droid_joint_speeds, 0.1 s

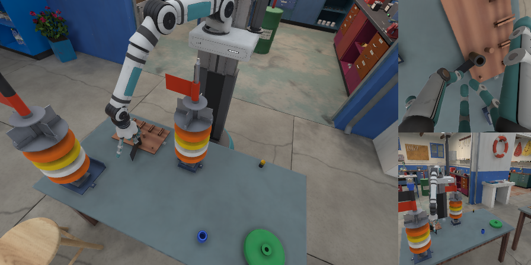R joints 21 82 63 -10 45 -118, 587 -234 123, -21 -5 -98, -26 97 0, 18, tips 0 -17 147, 113 -37 129, 11 14 147, -10 14 147, -110 -36 132. Torso joints 842. Base. Camera 1075 279 913, -64 -19 -74, -37 93 8

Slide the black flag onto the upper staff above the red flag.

[-0.01, -0.01, 0.02, -0.04, -0.04, 0.01, 0.88, 0.000, 0.000, 0.000, 0.000, 0.000, 0.000, 0.000, 0.000, 0.000, 0.000, 0.000, 0.000, 0.000, 0.000, 0.000, -0.001, 0.000, 0.000, 0.00]
